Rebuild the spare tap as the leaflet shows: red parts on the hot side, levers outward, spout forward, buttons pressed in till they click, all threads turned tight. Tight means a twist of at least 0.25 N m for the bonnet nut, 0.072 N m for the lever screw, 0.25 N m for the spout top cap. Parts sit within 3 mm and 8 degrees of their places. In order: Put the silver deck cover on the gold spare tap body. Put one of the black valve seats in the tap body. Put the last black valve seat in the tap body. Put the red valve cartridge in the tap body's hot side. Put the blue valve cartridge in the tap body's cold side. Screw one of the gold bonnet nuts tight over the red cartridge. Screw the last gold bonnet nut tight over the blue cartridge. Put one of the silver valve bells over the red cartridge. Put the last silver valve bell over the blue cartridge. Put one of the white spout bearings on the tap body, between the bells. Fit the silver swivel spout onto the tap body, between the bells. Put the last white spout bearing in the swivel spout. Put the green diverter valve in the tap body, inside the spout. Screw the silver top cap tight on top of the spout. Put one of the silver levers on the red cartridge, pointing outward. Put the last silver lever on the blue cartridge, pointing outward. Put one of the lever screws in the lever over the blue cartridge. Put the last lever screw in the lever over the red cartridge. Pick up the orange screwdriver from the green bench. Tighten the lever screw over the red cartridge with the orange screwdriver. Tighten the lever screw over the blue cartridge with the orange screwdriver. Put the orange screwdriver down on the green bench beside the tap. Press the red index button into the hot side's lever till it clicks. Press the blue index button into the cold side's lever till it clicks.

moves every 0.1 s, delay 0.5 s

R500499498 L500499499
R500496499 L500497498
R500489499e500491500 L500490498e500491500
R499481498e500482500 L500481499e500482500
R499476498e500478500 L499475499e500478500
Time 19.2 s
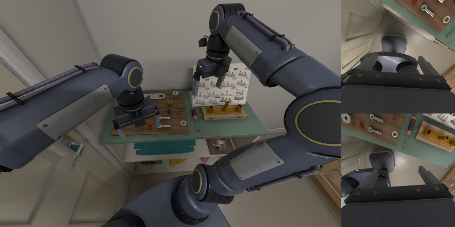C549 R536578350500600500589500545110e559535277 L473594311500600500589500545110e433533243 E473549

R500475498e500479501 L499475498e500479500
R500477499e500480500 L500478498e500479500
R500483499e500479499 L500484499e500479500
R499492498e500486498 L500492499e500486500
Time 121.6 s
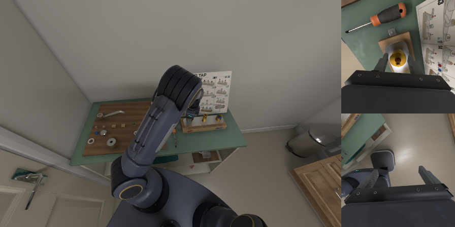C552 R616577274500600500590500457110e572534211 L530662364500600501529499596053e504551311 E525552

L499499499500541500490
L499499499500553500500
L499499499500556500500
L499499499500555500500
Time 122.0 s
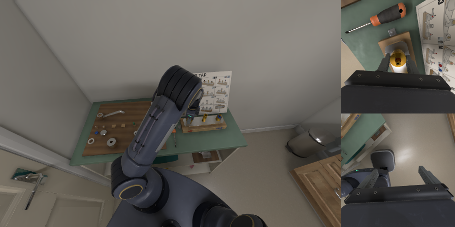C552 R616577274500600500590500457110e572534211 L530662364500600500529500596041e504551311 E525552

L499499499500556500500
L499499499499556500500
L499499499499556500500
L499499499500556500500
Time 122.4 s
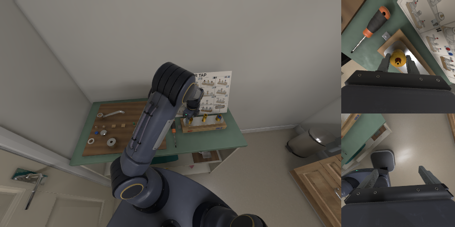C552 R616577274500600500590500457110e572534211 L530662364500600501572500569041e499550314 E525552

L499499499500557500500
L499499499500555500500
L499499499500556500500
L499499499500556500500
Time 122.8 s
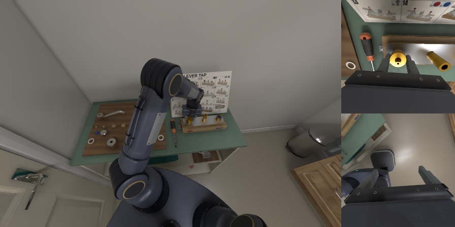C552 R616577274500600500590500457110e572534211 L530662364500600500600500493041e492550320 E525552

L499499499500556500500
L499499499500556500500
L499499499500556500500
L499499499500557500500
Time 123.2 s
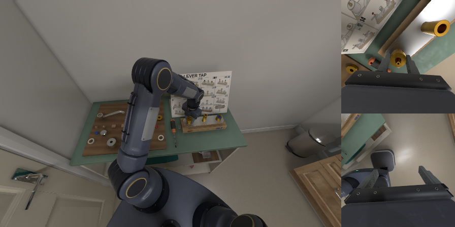C552 R616577274500600500590500457110e572534211 L530662364500600500562500421041e485552325 E525552

L499499499500556500500
L499499499500557500500
L499499500500556500500
L499499500500555500500
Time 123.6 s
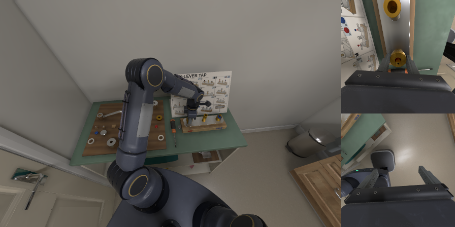C552 R616577274500600500590500457110e572534211 L530663364500600500484500401041e479554330 E525552

L499499500500555500500
L499499500500537500500
L499499500500514500500
hold
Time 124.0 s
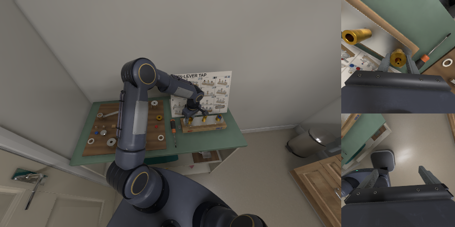C552 R616577274500600500590500457110e572534211 L530663364500600500415500448041e473558335 E525552

L499499500500500500500
hold
L499499500500500500512
hold
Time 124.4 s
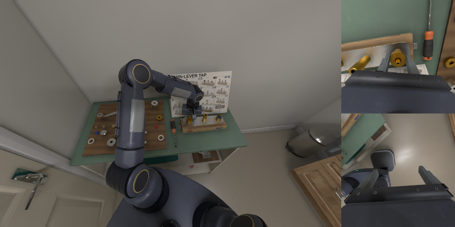C552 R616577274500600500590500457110e572534211 L530663364500600500401500513041e469561338 E525552

hold
hold
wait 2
L499500498500498500500
L499500499500481500500
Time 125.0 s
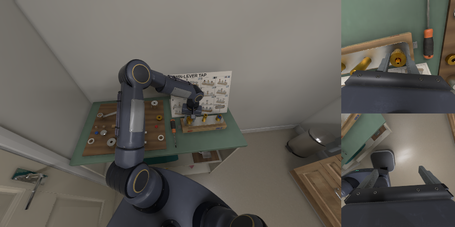C552 R616577274500600500590500457110e572534211 L530663364500600500402500519041e469561338 E525552

L500499499500459500500
L500499499500447500500
L499499499500444500500
L499499499500443500500
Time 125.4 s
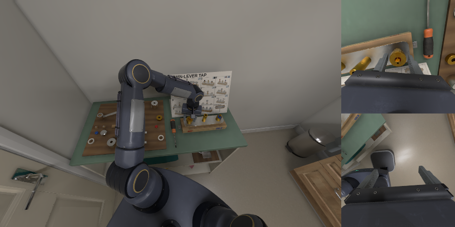C552 R616577274500600500590500457110e572534211 L530663364500600500402500519053e469561338 E525552

L499499499500443500500
L500499499500445500500
L499499499500444500500
L499499500500444500500
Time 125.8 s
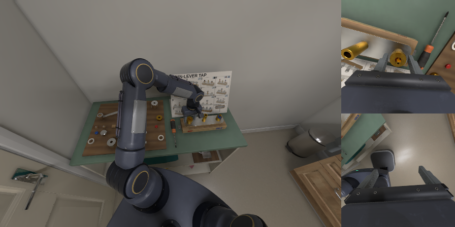C552 R616577274500600500590500457110e572534211 L530663364500600500408500461053e472559336 E525552

L499499500500444500500e517493488
L500500499500443500500
L500500499500444500500
L499500499500444500500
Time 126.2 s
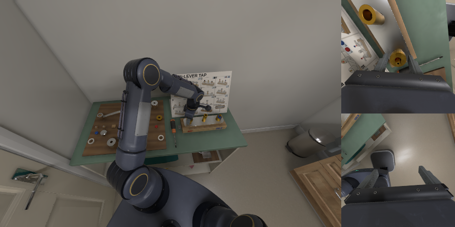C552 R616577274500600500590500457110e572534211 L530663364500600500469500405053e477555332 E525552

L499499499500443500500
L499499499500444500500
L499499500500444500500
L499499500500445500500
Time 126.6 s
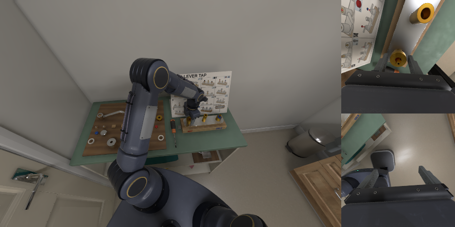C552 R616577274500600500590500457110e572534211 L530663364500600500549500413053e483552327 E525552

L499499499500444500500
L499500499500445500500
L499500499500445500500
L499499500501444500500
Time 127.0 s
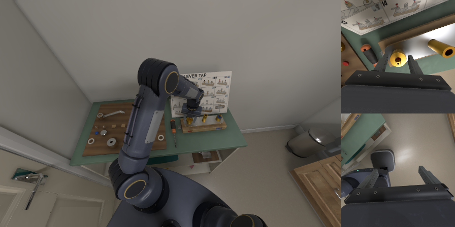C552 R616577274500600500590500457110e572534211 L530663364500600500598500479053e490551321 E525552

L499499499501444500500
L499499499500444499500
L499500499500446499500
L499500500500464500500
